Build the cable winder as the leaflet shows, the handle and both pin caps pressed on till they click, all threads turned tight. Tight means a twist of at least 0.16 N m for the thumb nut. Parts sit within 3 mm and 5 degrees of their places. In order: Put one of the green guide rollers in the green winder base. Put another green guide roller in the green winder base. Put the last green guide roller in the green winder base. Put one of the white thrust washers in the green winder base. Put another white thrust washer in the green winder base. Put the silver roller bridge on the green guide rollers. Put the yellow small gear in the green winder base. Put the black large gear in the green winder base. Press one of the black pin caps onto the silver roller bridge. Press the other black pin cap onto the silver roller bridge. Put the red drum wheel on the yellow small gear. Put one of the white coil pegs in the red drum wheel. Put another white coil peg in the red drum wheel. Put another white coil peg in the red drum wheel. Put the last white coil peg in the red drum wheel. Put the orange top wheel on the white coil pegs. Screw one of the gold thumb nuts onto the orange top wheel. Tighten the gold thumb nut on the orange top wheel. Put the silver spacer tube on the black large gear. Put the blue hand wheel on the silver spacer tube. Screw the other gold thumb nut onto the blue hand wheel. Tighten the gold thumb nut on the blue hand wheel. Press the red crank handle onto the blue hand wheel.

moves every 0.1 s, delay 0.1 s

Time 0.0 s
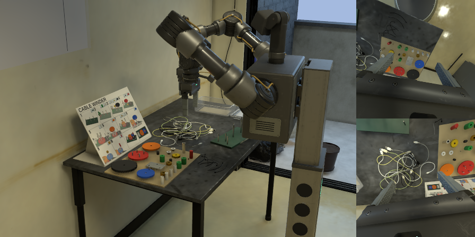C520 R508665800500600500464500407110e566579816 L513653693500600500464500407110e497559637

hold
B500500498
B500500492
B500500482
B500500472
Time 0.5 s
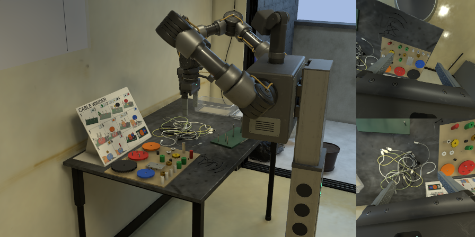C520 R510665802500600500463500407110e567579816 L513653694500600500463500407110e497559638

R502500502 B500500464
B500500456
L501500501 B500500449
B500500441
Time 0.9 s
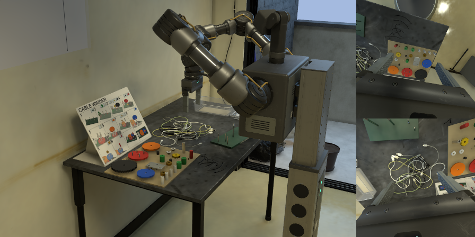C520 R527665814500600500451500413110e587579821 L516654707500600500451500413110e492559654

R501500500 B500500436
B500500429
B500500424
B500500420
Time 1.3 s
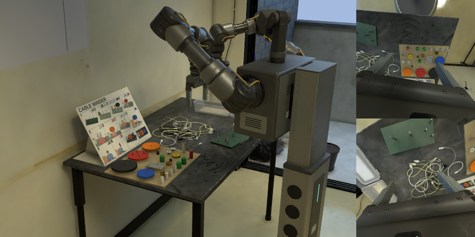C520 R552665826500600500437500422110e607579823 L522654722500600500437500422110e490559671

R501500500 B500500418
B500500415
L501499500 B500500415
B500500413
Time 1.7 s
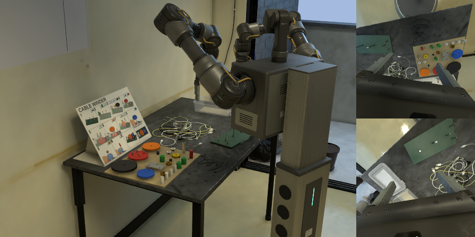C520 R593665836500600500418500442110e650579817 L537653744500600500418500442110e493559706

B500500415
L500500500 B500500418
R500499499 B500500419
B500500423
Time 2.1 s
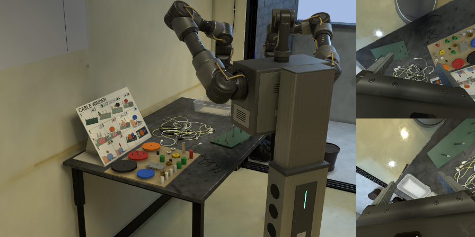C520 R627665835500600500408500461110e675579807 L553653758500600500408500461110e500559727

B500500428
B500500433
B500500439
L499500499 B500500446
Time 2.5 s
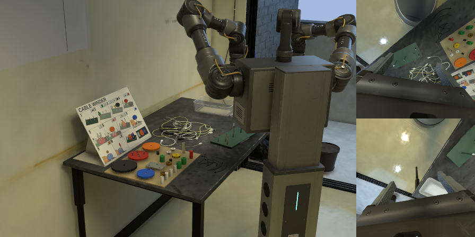C520 R662665827500600500402500482110e705579786 L572653768500600500402500482110e516559753

R499500500 B500500453
R498500500 B500500462
B500500470
B500500479
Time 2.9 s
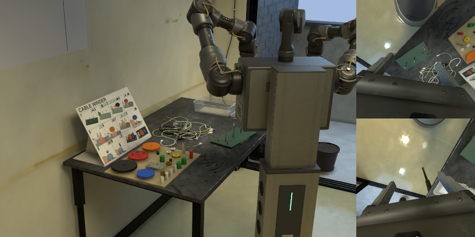C520 R677665821500600500400500493110e715579776 L582653772500600500400500493110e523559762

R499499501 L498500500 B500500489
R498499501 B497500496
B486500500
B471500501
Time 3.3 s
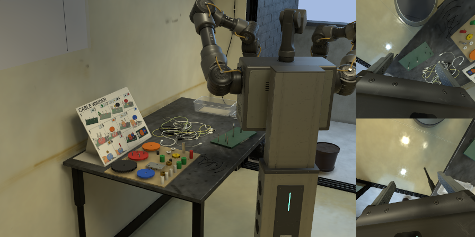C520 R681665818500600500400500496110e718579770 L584654772500600499400500496110e526559763

L500498495 B456500501
B447500500
B443500500
B446500500
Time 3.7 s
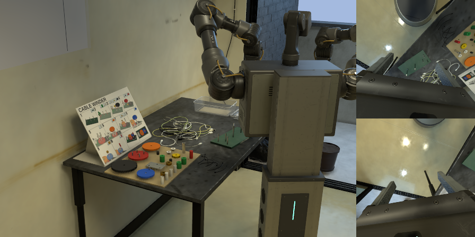C520 R682664799500600500400500496110e718579756 L585653753500600500400500496110e527559748

B454500500
B469500500
B486500500
B497500504
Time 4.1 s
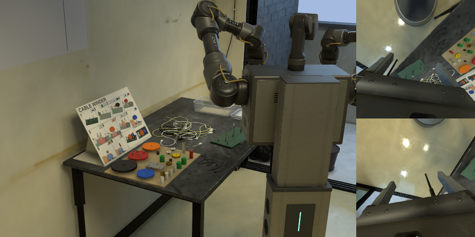C520 R682664782500600501400500496110e719579737 L586653735500600500400500496110e528559729

B500500512
B500500523
B500500532
R498498497 L498499497 B500500541
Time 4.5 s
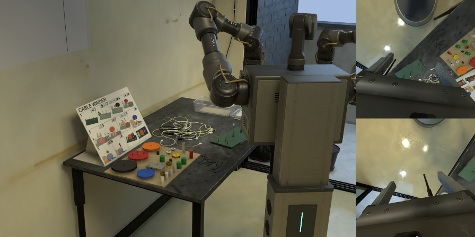C520 R677665786500600500400500492110e716579739 L582654736500600500400500492110e525559726

R498499500 L498500499 B500500549
B500500557
B501500564
B501500570
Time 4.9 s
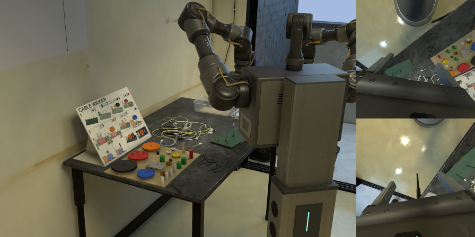C520 R654665794500600500403500477110e702579753 L568654730500600500403500477110e514559713

R498499498 B500500575
L499499498 B499500580
B500500583
B500500584
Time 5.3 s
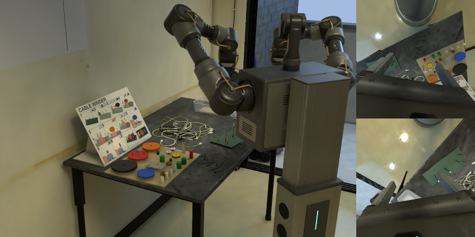C520 R615665800500600500411500454110e668579774 L548653716500600500411500454110e498559685

B500500585
B500500585
R500499500 B500500584
B500500581
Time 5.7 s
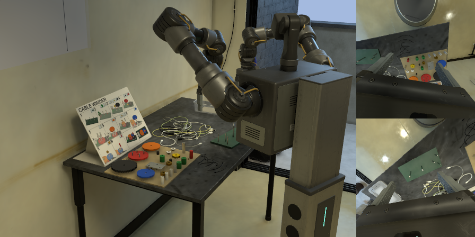C520 R581665798500600500423500436110e643579782 L533653701500600500423500436110e493559664

B500500576
B500500571
L501500501 B500500566
R502500500 B500500559
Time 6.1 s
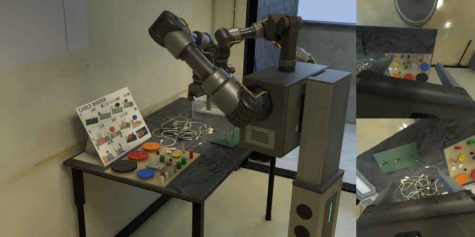C520 R545665786500600500441500419110e604579786 L521653681500600500441500419110e491559631

B500500551
B500500544
B500500535
R501500501 B500500525
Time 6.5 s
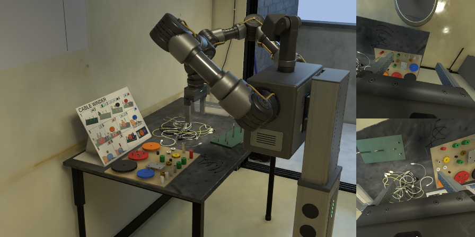C520 R528665777500600500451500413110e589579785 L517653670500600500451500413110e493559619

L501500501 B500500515
R502500501
R502500501
hold
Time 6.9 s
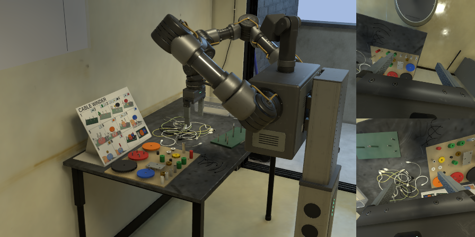C520 R523665774500600500454500411110e582579783 L516653667500600500455500411110e495559613

hold
hold
L499500499
L498500495
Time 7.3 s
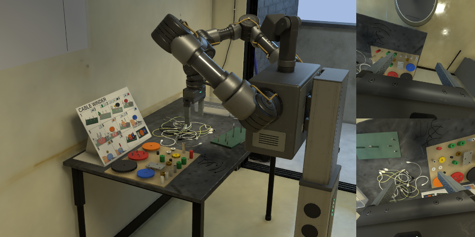C520 R524665774500600500454500411110e583579784 L517653667500600500454500411110e495559613

L495500489
L489500478
L483500468
L479500461
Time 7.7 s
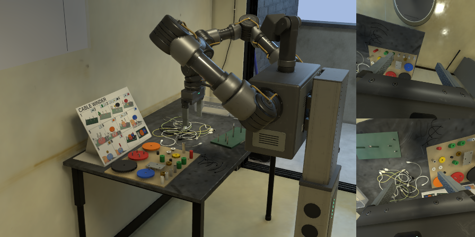C520 R524665775500600500454500411110e583579784 L514654662500600500454500411110e493560609

L480500462
L485500470e497502467
L491499481
L496499492
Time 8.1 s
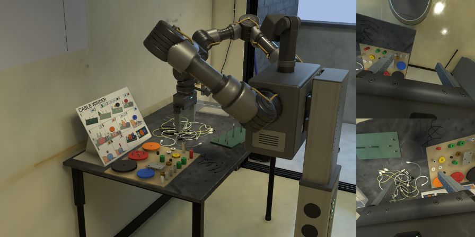C520 R524665774500600500454500411110e583580784 L507654648500600500454500411110e490561591

hold
hold
hold
hold
